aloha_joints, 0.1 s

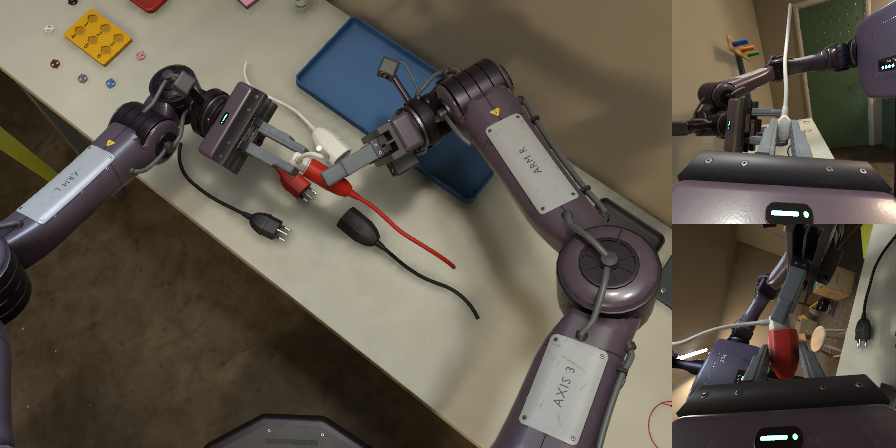R joints 91 30 -110 59 -49 98 -87, 518 -73 181, -55 83 -6, 33 15 -93, 41. L joints 71 22 -90 54 14 92 72, 536 -26 194, -53 -83 18, -84 48 -26, 17. Torso joints 622. Camera 171 -94 977, 33 1 -94, 4 -100 0
[1.233, 0.387, -1.571, 0.947, 0.243, 1.604, 1.261, 0.16, 1.590, 0.520, -1.923, 1.021, -0.857, 1.706, -1.524, 0.37, 0.622]

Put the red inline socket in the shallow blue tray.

[1.226, 0.387, -1.562, 0.941, 0.242, 1.614, 1.259, 0.33, 1.592, 0.520, -1.930, 1.019, -0.853, 1.713, -1.523, 0.28, 0.622]
